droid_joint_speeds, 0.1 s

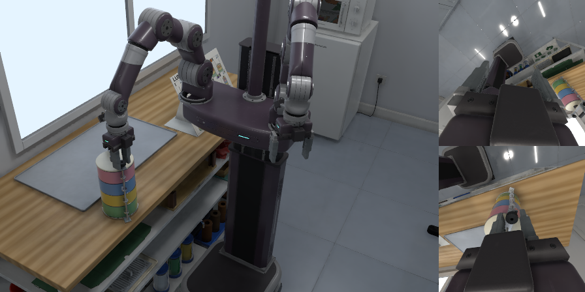R joints 5 20 30 92 2 38 -92, 451 -222 264, 0 2 -100, 100 -8 0, 34. L joints 25 -18 24 125 0 49 20, 270 283 387, 1 0 -100, 71 -71 0, 94. Torso joints 882. Base. Camera 1352 652 1174, -72 -41 -56, -51 86 4

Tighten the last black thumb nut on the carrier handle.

[-0.01, -0.01, 0.01, 0.00, 0.02, 0.00, -2.06, 0.64, 0.00, 0.00, 0.00, 0.00, 0.00, 0.00, 0.00, 0.00, 0.000, 0.000, 0.000, 0.00]
